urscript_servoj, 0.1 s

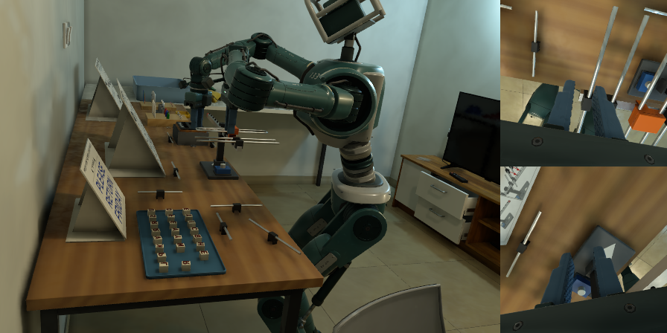R joints 113 27 -120 89 111 -73 75, 501 -135 156, 0 -1 -100, -36 -93 1, 25. L joints 98 44 -81 124 102 -97 102, 351 138 221, 0 -2 -100, 36 -93 2, 22. Torso joints 352. Base. Camera 215 1417 509, 5 -95 -30, -99 -8 11
servoj([1.9659, 0.4675, -2.0903, 1.5558, 1.9402, -1.2770, 1.3031]) # right
rq_move(197) # right
servoj([1.7019, 0.7687, -1.4216, 2.1564, 1.7841, -1.6993, 1.7816]) # left
rq_move(204) # left
set_torso([0.352])
set_base([0.000, 0.000, 0.0000])

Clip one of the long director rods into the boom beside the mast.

servoj([1.9280, 0.3678, -2.0945, 1.4840, 1.9476, -1.2459, 1.5035]) # right
servoj([1.7211, 0.8219, -1.4460, 2.1773, 1.7924, -1.6890, 1.7479]) # left
set_torso([0.351])
